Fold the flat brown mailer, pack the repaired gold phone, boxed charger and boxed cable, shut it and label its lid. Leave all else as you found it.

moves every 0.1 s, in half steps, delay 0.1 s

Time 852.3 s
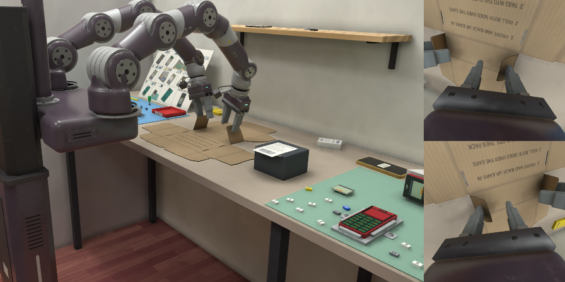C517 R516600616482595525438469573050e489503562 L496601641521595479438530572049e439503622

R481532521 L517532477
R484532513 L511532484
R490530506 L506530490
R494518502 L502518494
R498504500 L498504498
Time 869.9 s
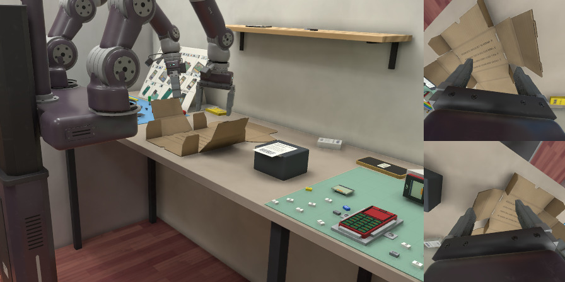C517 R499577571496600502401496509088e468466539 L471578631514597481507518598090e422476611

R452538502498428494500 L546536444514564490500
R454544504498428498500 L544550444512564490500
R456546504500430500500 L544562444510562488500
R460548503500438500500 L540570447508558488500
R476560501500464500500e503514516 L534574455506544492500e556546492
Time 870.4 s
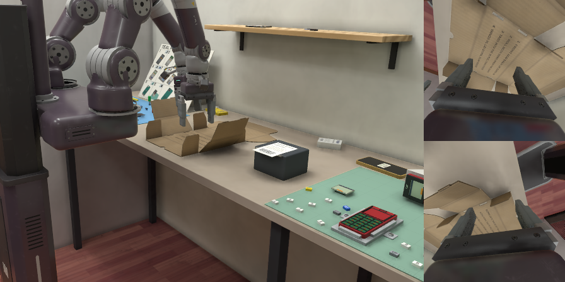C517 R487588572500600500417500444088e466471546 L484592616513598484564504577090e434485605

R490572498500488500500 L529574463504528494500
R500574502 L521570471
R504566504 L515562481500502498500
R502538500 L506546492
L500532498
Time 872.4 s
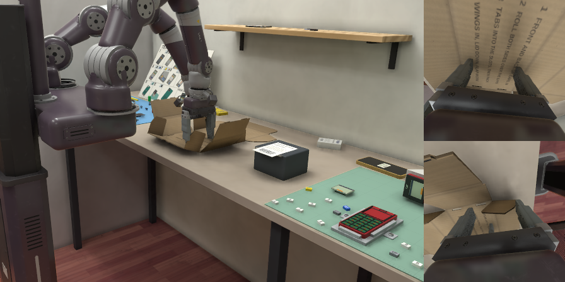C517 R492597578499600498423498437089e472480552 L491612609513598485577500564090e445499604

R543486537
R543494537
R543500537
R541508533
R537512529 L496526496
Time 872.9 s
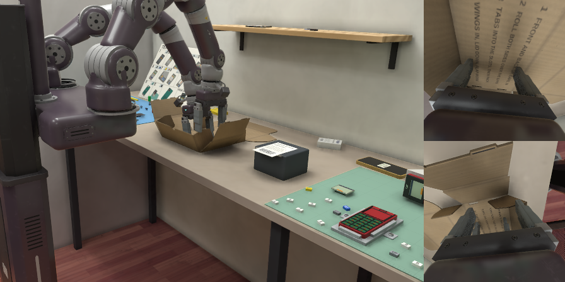C517 R502593586499600498423498437088e476482554 L491612609513598485577500564090e445499604

R529514523 L496502496
R523514517 L498474496498502500500
L498434496
R502508500 L496406498500500498460
R498508498504500496500 L490410494
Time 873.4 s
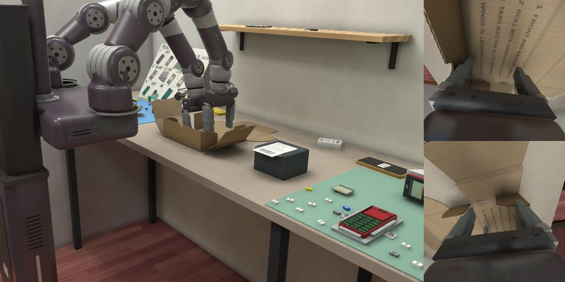C517 R507595590499600499423498437088e478485556 L491600608513598484577500563081e440490602

L484426489
L463452471
L444478458
L442502456
L453520462
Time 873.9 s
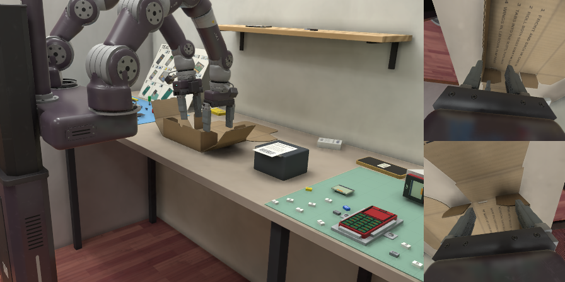C517 R507594590499600499423499437088e478485556 L481589600514598484577499563050e432478596

L471546477
R500506500502500498506 L488568492500500502476
R500496500 L496578500
R504482502 L498578500500500500482
R516474513504500496500 L498568498
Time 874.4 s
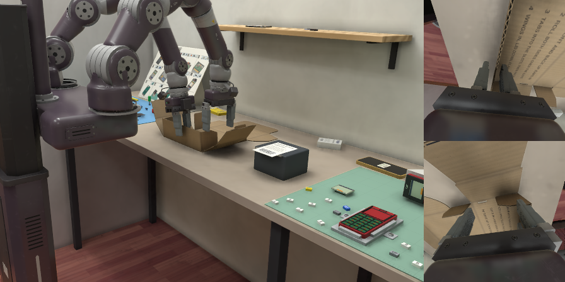C517 R507593590499600499423499437094e478484555 L478607597513598484577500563015e439488597

R533474529504500496500 L494560498500500500492
R556488546504500494500 L490550496498500502492
R572502558506500494500 L490540496498500504500
R568514556506500494500
R554526544504500494500
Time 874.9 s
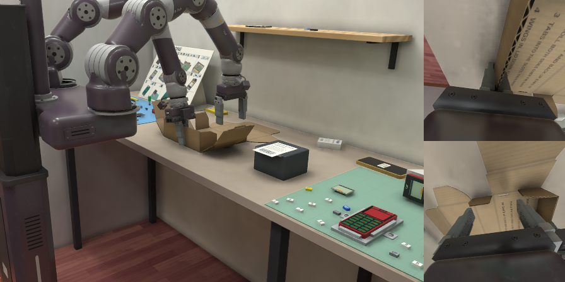C517 R522591602504600503423505437094e483492559 L478611597515598485578498563007e440492598

R531544527
R512560512
R500566500
R492560494
R486528488
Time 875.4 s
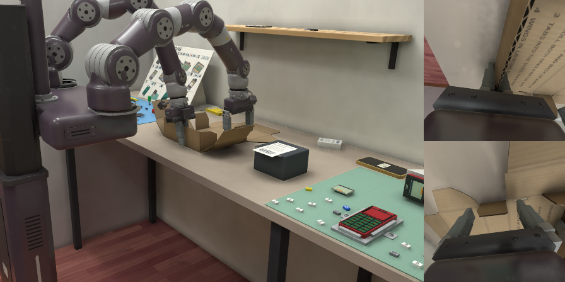C517 R525606604505600504423506437094e487504563 L478611597515598485578498563007e440492598

R479496485
R480482487
R479484485
R477484481496500504500
R475482479494500506500
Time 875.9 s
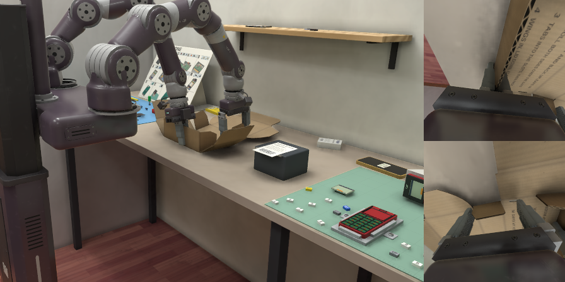C517 R522602602507600506423509437094e485497561 L477611597515598485578498563007e440492598

R473480477494500508500
R469480475494500508500
R467484473492500508500
R465488471492500510500
R463492469492502510500
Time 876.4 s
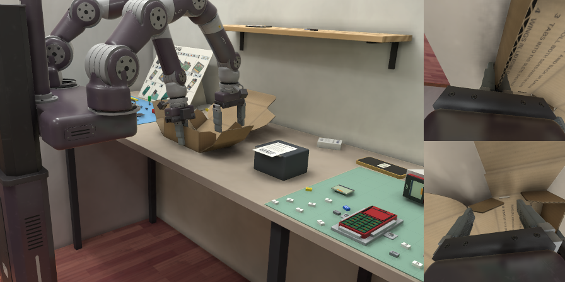C517 R516595597504600504423505436094e481490558 L477611597515598485578498562007e440492598

R463496467492502508500
R463502467492500508500
R465508471490500510493
R471510477488500512500
R477512481488500514493
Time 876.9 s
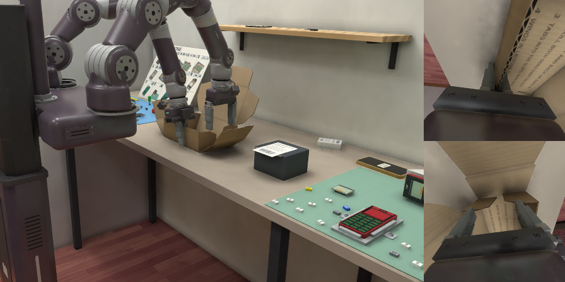C517 R508593590500600499423499437087e478485556 L477611597515598485578498563007e440492598

R481512483
R483514485498500504496
R490516490500502498500
R496514496502502498500
R498514496500500500500
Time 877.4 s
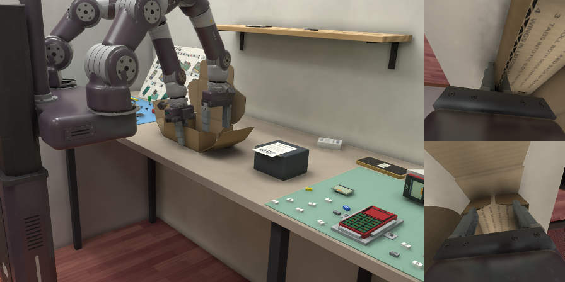C517 R505594588499600500422500437076e477484555 L477611597515598485578498563007e440492598

R498512496
hold
hold
L498512496498500504523
L500494496498502504533
L508472500
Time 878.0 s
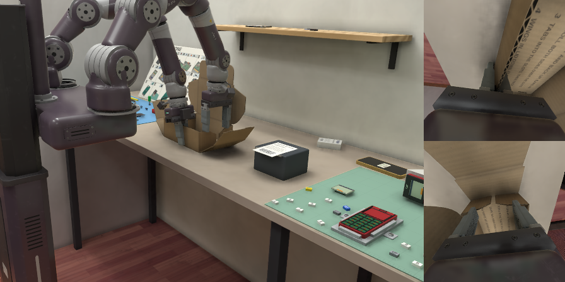C517 R505594588499600500422499437076e477484555 L476611596514598484578499562037e440492597

L504446502
L494426506
L484412515
L473412533
L464424549500496502530
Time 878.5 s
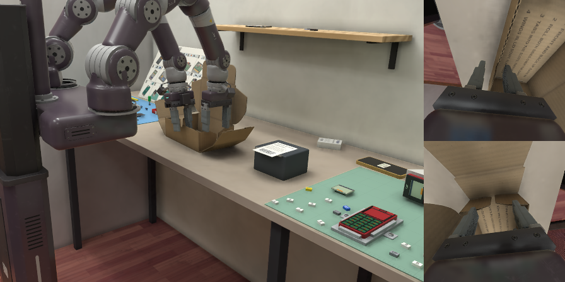C517 R505594588499600500422499437076e477484555 L475594599514598484579499562040e430477597

L458444558496476506500
L458460563492456510500
L458468569492442510500
L456470572492438512500
L457474576492436512500
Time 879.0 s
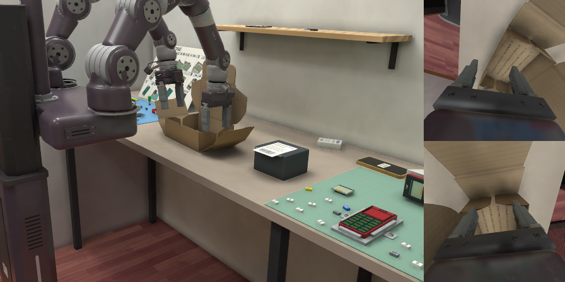C517 R505594588499600499422499437076e477484555 L464581616514598484552507585070e418469604

L455480580490436512500
L455486584490436512500
L455494588490436512500
L455504590490436512500
L457508594490438510500
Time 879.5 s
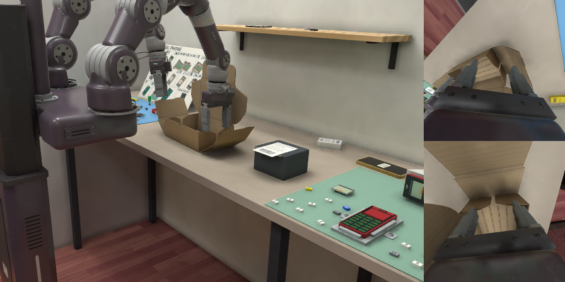C517 R505594588499600499422499437076e477484555 L452577638514597482495519598070e411470616

L455510596490438510500
L457516594490438510500
L463538579490448508500
L470562559490464504500
L483578535492480498500
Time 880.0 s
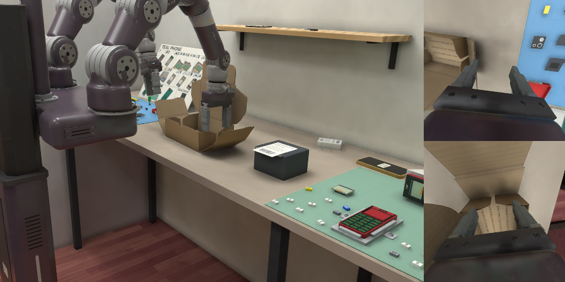C517 R505594588499600499422499437076e477484555 L440584662516597479445526579070e407481632

L496576510494492496500
L515544477496498496500
L534504451500500498500
L542470444506500504500
L540452447510500508500
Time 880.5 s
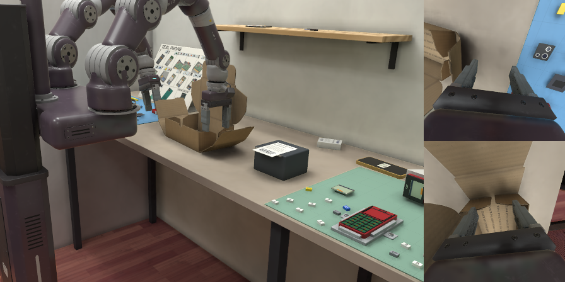C517 R505594588500600499422499437076e477484555 L444595658518595476441530575070e411484632

L538450447514500510500
L538456443518500509500
L540468437520500509500
L540480437520500509500
L536494441520498509500
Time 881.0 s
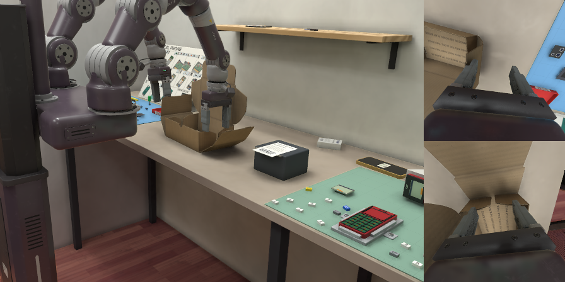C517 R505594588499600499422499437076e477484555 L455584643510599493439512578070e417473614

L532506445520498507500
L524520453514498502500
L519532463508500498500
L513540470506500494500
L509544472506500492494
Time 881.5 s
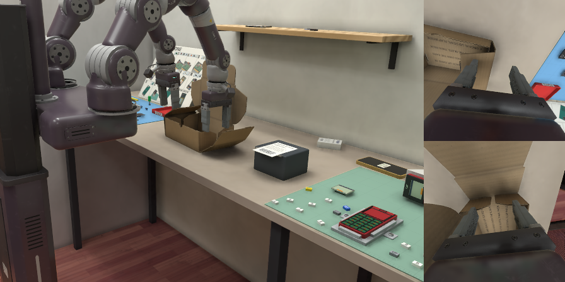C517 R505594588499600499422499437076e477484555 L462588630508599507438499579070e424474606

Re504510504 L505546478e530520503
L504546488500500498492
L500542496
L498536500500500500491
L496528502
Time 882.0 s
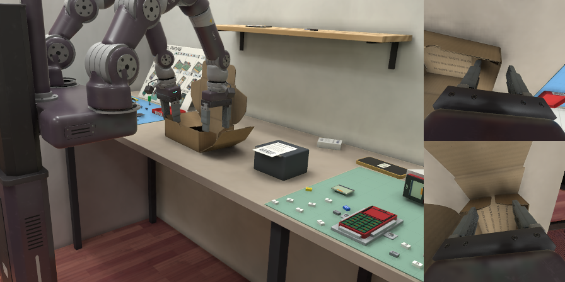C517 R505594588499600499423499437076e477484555 L464600626511599509438500578047e430481607

L496520504500500502490
L498512504
L498506504500500500486
L496504504
L496502504500500500490
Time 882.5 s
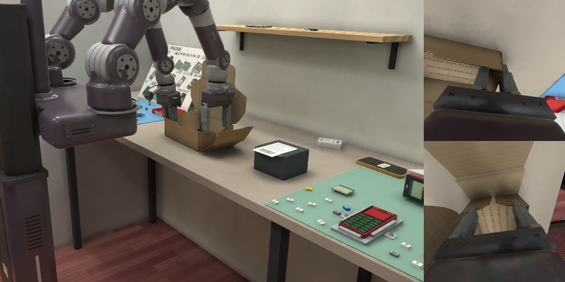C517 R505594588499600500423499437076e477484555 L464603627511599508438501579025e432483608

L496502504502500502490
L498502504502500502491
hold
hold
hold
